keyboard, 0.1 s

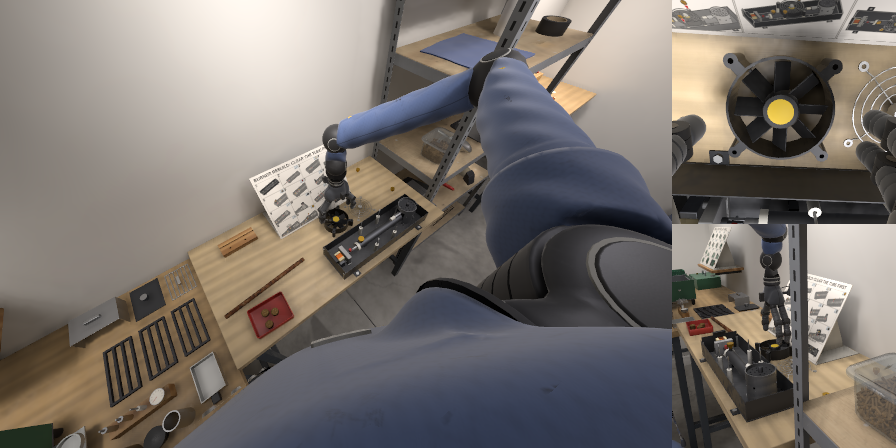R 2 793 621, 1 100 -1, 80 -1 60, 134, tips 0 -79 177, 15 77 178, -15 77 179. Base. Head -24 55. Camera 1725, 0 82 57, 100 0 0

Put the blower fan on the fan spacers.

> a1 f1 s1
